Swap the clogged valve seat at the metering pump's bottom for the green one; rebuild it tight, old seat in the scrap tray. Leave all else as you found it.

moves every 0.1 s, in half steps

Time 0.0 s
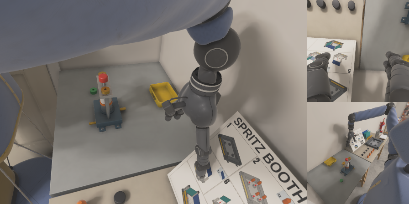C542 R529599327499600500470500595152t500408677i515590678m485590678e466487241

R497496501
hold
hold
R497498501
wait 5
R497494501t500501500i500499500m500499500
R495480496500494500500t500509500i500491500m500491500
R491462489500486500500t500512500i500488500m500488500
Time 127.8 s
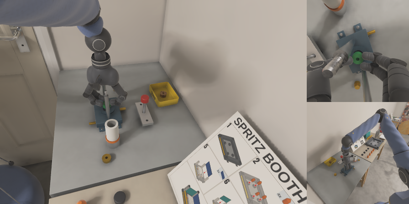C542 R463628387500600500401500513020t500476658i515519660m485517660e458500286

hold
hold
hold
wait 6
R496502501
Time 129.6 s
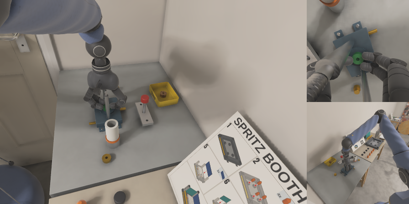C542 R463633387500600500401500513020t500476658i515519660m485517660e459501287

hold
R498498499
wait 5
Rt500502500i500497499m500499500
R496496499t500500501i500499500m500499500
Rt500498500i500502500m500502500
Rt500497500i500503500m500503500
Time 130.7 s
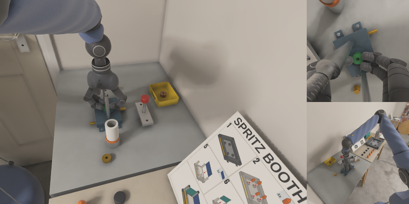C542 R463632387500600500401500513020t500476658i515519660m485517660e459501287

R498498499t500495500i500505500m500505500
Rt500493500i500509500m500511500
Rt500495500
hold
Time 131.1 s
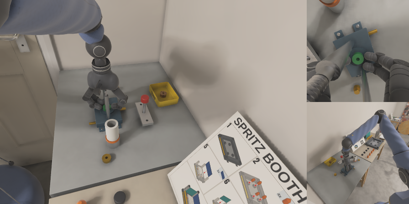C542 R463633387500600500401500513035t500469658i515527660m485527660e459501287

hold
hold
hold
Rt500501500
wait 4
R498492499
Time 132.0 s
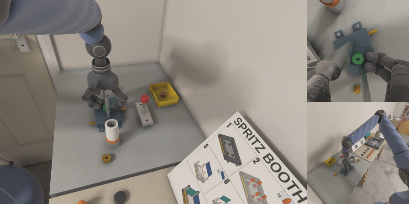C542 R463632387500600500401500513038t500469658i515529660m485529660e459501287

R496484499
R496468501499498502500
R497448501499494502500
R499426502499490502500
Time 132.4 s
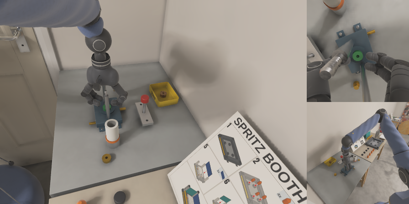C542 R463626387499600500401499511038t500469658i515529660m485529660e457499286

R499408504499486504500
R498398512498484506500
R500396521498484506500
R501408532498484506500
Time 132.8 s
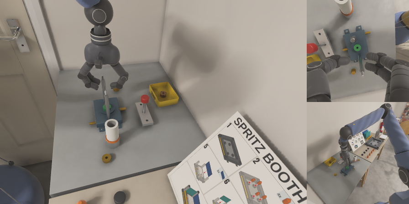C542 R463605389496600499400496500038t500469658i515529660m485529660e450488285

R503428539498486506500
R505454545499488504500
R505480552501490504500
R506506561501488504500
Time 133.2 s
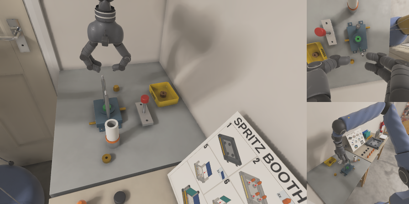C542 R464595399492600498401492490038t500469658i515529660m485529660e447479296

R508532569501486504500
R507554573501484504500
R507572571501482504500
R506580563501482504500
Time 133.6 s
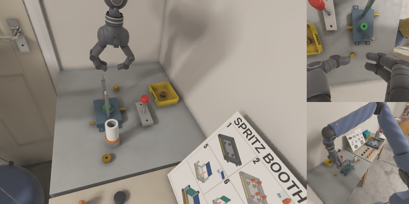C542 R466606415489599496403488478038t500469658i515529660m485529660e451480316

R505580552501484504500
R502572540503486505500
R501562525503488503500
R500550513504492501500
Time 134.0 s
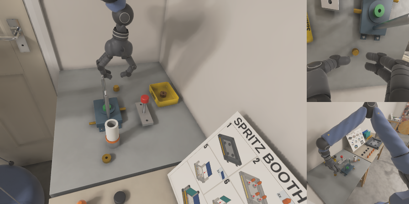C542 R467623424485599494407484467038t500469658i515529660m485529660e456486331

R499536504e520532508
R498520499
hold
R496498499
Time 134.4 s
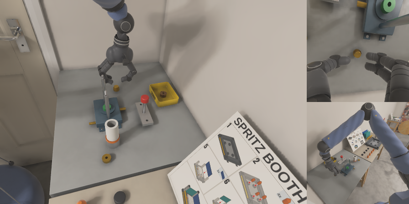C542 R467628425485599495407484466038t500469658i515529660m485529660e458490332

hold
hold
hold
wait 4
R498512499t500505500i500495499m500495500
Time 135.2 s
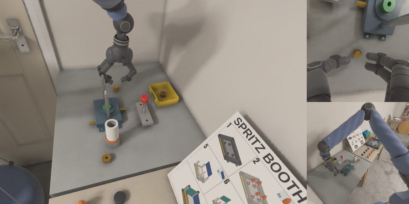C542 R467628425485599495407484466038t500469658i515529660m485529660e458490332

R498526499
R499528497m500495500
R497522497t500500499i500499500m500499500
R496514499t500500501i500499500m500499500
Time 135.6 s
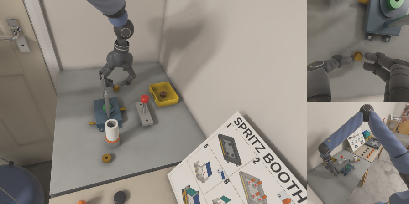C542 R467634424485599495407484466028t500474658i515525660m485525660e460493334

R496508499t500499500m500499500
R498506499t500501499i500497499m500497499
R498506499t500501500i500499500m500499500
hold
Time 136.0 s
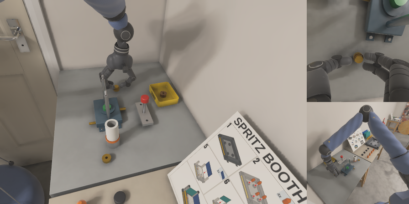C542 R467637424485599495407484466027t500474658i515523659m485523659e461494334

Ri500501501m500501501
hold
hold
Rt500508500i500492500m500495500
Rt500511500i500490500
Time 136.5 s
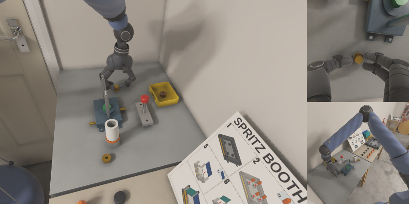C542 R467637424485599495407484466021t500478659i515521660m485522660e461494334

Rt500505500i500495500m500495500
Rt500502500i500495500m500495500
Rt500496500i500500499m500495500
Rt500499499i500498499m500499499
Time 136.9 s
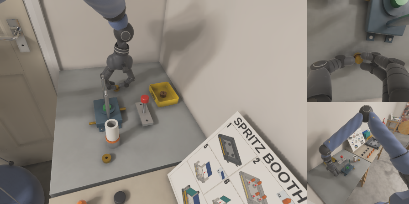C542 R467637424485599495407484466013t500480659i515516660m485516660e461494334

Rt500501499i500497499m500499499
Rt500503498i500497499
Rt500504499i500496499m500498499
Rt500502499i500498499
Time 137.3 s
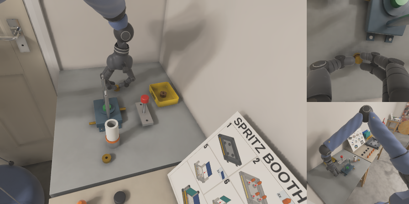C542 R467637424485599495407484466011t500482658i515514660m485516660e461494334

Rt500503499i500497499
hold
hold
R497492501
R497486501
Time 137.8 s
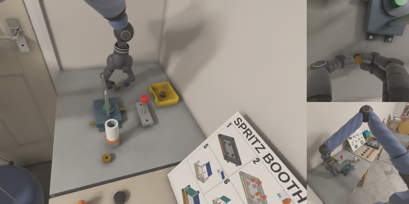C542 R467636425485599495407484466011t500482658i515514660m485516660e461494334

R496482499
R496478499
R496462499
R497444497
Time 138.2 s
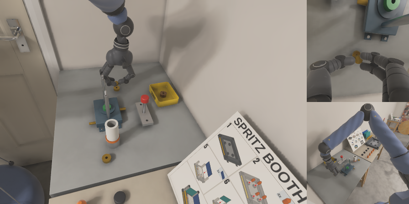C542 R467630424485599495407484466011t500482658i515514660m485516660e459491332

R497424491498500499500
R496408484
R495398475
R492398464m500497499e474466450
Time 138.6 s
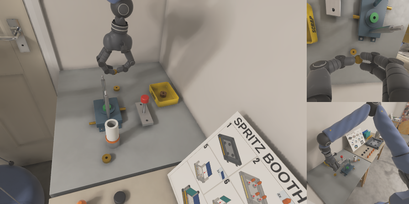C542 R467610420486599495407485466011t500482658i515514660m485516660e453482325

R491404449t500504498i500496498e475470440
R490416436
R491436428
R490460426
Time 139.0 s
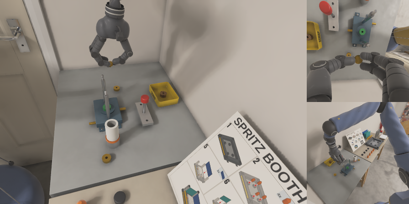C542 R465595406486599495407485466011t500482658i515514660m485516660e447476309

R489488427
R489510434
R491538441t500503499
R493558448i500497499
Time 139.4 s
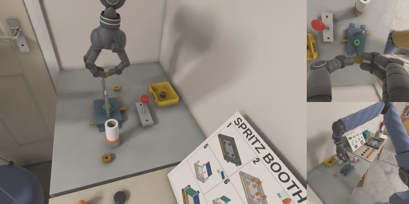C542 R464600392485599495407485466011t500482658i515514660m485516660e447479295

R493574460t500502499m500498499
R494580473t500503499
R496572486i500496498m500497498
R495560494t500504498
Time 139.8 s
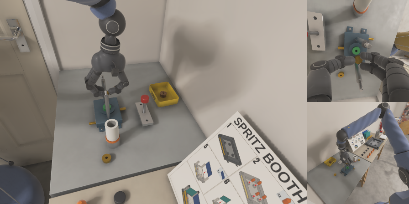C542 R464617387485599494407484466011t500482658i515514660m485516660e452488292

R497542497
R497528497
R498512499t500503498m500497499
Rt500502499i500497498m500498499
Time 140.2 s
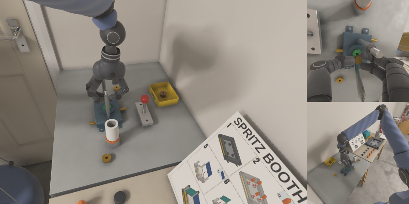C542 R464623387485599494407484466011t500482658i515514660m485516660e455492293

hold
hold
R496496499
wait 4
R498498499
R496504499
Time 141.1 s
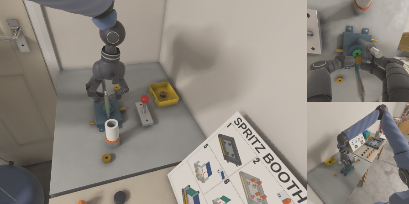C542 R464622387485599494407484466011t500482658i515514660m485516660e455492292

R494508498
R494508498
R495508496
R497508497
